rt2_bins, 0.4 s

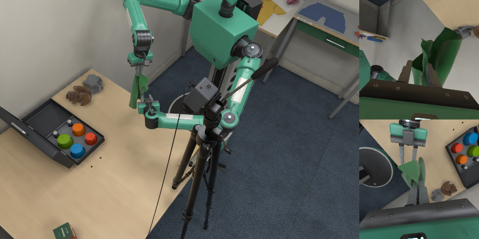R 617 -17 409, 9 -3 -100, 98 -17 10, 3. L 597 20 240, -44 -85 -30, 89 -46 0, 34. Base. Camera 1176 810 1418, -44 -39 -81, -76 64 11

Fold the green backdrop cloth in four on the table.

0 128 128 128 128 128 128 243 128 128 128 128 128 128 176 128 128 128
